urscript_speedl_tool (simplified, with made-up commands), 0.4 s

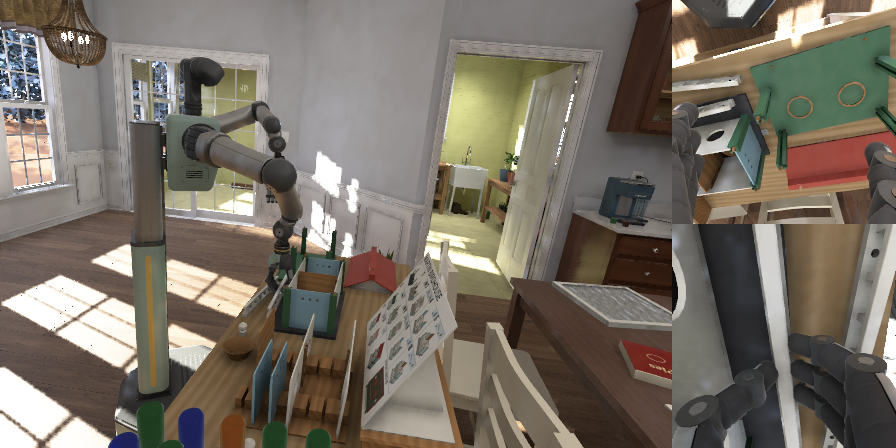R -161 634 1306, -1 100 -1, -99 -1 12, 8, tips 0 -13 145, 23 11 147, 0 12 146, -23 13 146. L -213 350 1640, 15 99 -8, 43 1 90, 126, tips 0 76 145, 23 -74 147, 0 -74 147, -23 -74 147. Base. Camera 709, 2 27 96, 100 -9 0

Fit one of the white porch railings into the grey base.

right: speedl(in_tool([-0.002, -0.001, 0.025, 0.00, 0.00, 0.05]), a=5)
right: rq_move(255)
right: set_thumb([0.000, 0.000, 0.000])
right: set_index([0.000, 0.000, 0.000])
right: set_middle([0.000, 0.000, 0.000])
right: set_ring([0.000, 0.000, 0.000])
left: speedl(in_tool([0.000, 0.000, 0.000, 0.00, 0.00, 0.00]), a=5)
left: rq_move(0)
left: set_thumb([0.000, 0.000, 0.000])
left: set_index([0.000, 0.000, 0.000])
left: set_middle([0.000, 0.000, 0.000])
left: set_ring([0.000, 0.000, 0.000])
set_base([0.000, 0.000, 0.000])
